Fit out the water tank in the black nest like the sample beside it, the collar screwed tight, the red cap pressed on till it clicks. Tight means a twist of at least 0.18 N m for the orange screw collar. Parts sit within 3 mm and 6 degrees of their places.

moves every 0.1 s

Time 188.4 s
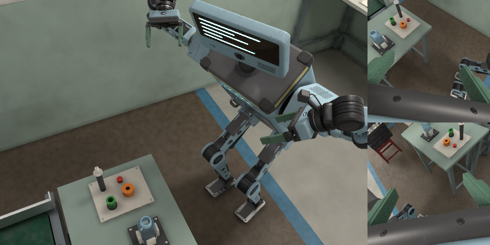C548 R487689514500561421401513510110e476713609 L566684406430564531552516584110e670689396

hold
B505499500
B517498500
B532496500
B545494500
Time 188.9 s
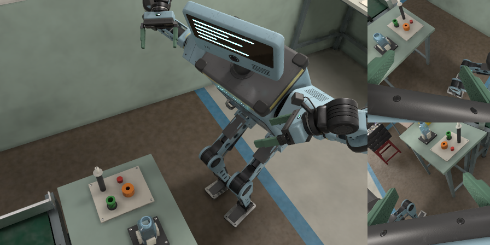C548 R482689511499560420401512510110e471713605 L561684403430564531552517584110e665689392

B553492500
B554492500
B549493500
B538495500
B524497501
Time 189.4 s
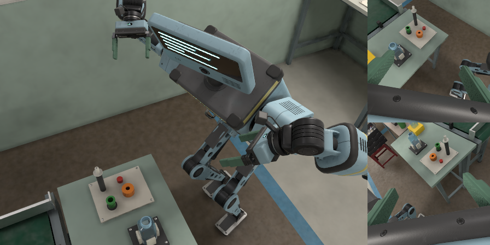C548 R458689495500561421401513510110e448713591 L537684388430565531552516584110e642689378

hold
hold
hold
hold
hold
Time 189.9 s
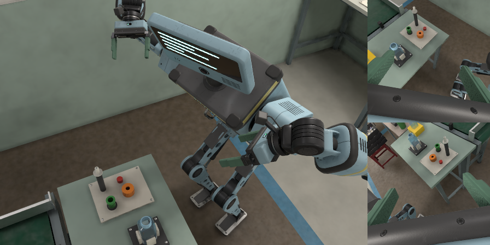C548 R457689494500561421401513510110e446713589 L536684387430564531552516584110e641689377

hold
hold
L498514500500499500460
L495529500501497500460
L493541499501496500460
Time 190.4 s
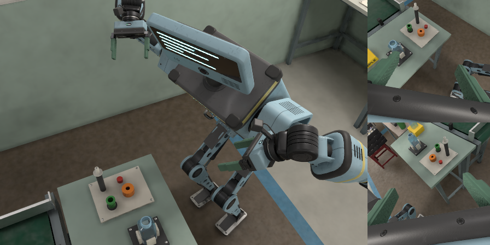C548 R457689494500561421401513510110e446713589 L535692387429564530550515585087e641694375

L492548499501496500460
L492547501501496500473e476572471
L492543500500496500500e471572477
L491543498500495500500e478561490
L487545496501494500500e487549500
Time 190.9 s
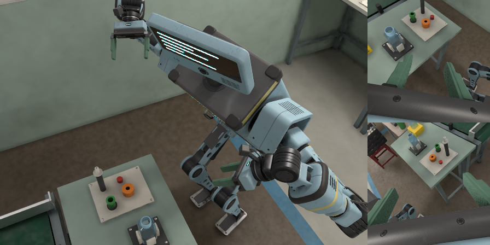C548 R457689494500561421401513510110e446713589 L530718387427564525543514589053e630728363

L480546494502494500500e491536503
L470545491502493500500
L465540492502492500500
L466530497501493500500e483502492
L468523501501493500500e471515490
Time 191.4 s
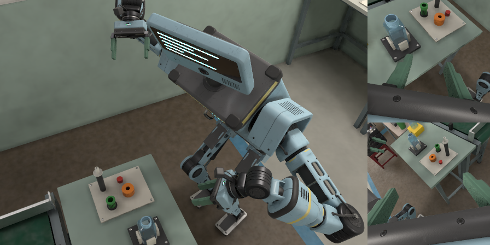C548 R457689494500561421401512510110e446712589 L514739384425564518531511594053e624738362

L466520505502493500500e460525491
L461518511502491500500e447532493
L456515515502490500500
L453512516502489500500
L451510513502489500500
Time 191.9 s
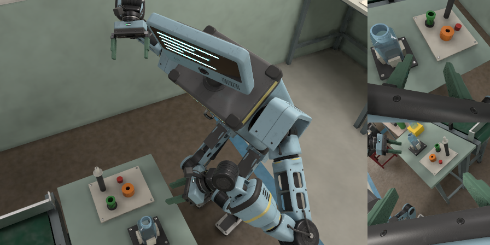C548 R457689494500561421401513510110e446712589 L491749391423564507515507599053e595754360

L448508509503489500500
L447508507503490500500
L446508506502490500500
L446508505502489500500
L446509505503489500500
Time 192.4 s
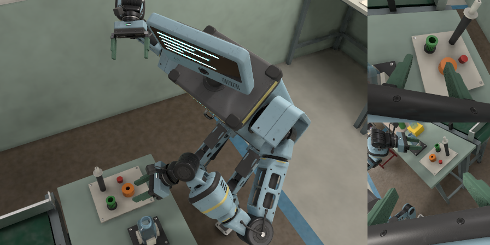C548 R457689494500561421401513510110e446712589 L462754395424564495496502600053e563761367

L449509505503490500500
L457507504502492500500
L469505502501494500500
L485502500
L496501499500499500500
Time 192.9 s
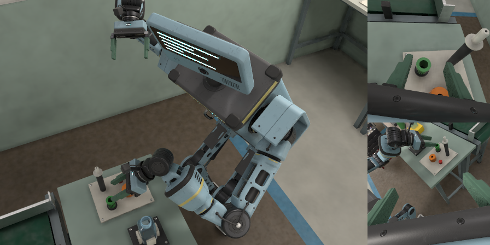C548 R457689494500561421401513510110e446712589 L446757396425565489485500599053e546761375

hold
hold
L497507499500500500495
L493515498
L491520497
L490521497
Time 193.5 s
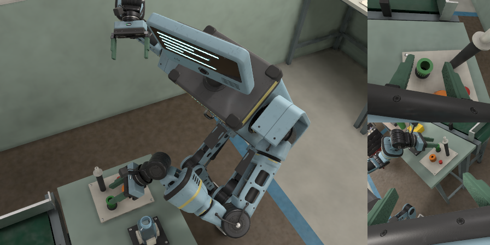C548 R457689494500561421401513510110e446713589 L444761396425565488485500599048e547763376

L491518497
L494514498
L497508499
hold
hold
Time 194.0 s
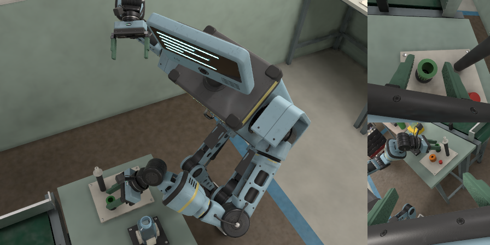C548 R457689494500561421401513510110e446713589 L441768395425565488485500599048e547765378

L500500499500500500460
L500500499500500500460
L500500500500500500460
hold
L500498500
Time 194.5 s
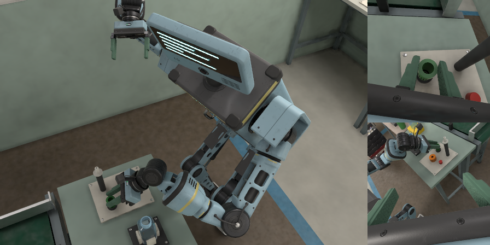C548 R457689494500561421401513510110e446713589 L441769395425565488485500599031e547765378

L501488500
L503476499500499500500
L511467495500497500500
L520463490500495500500
L529464484500494500500
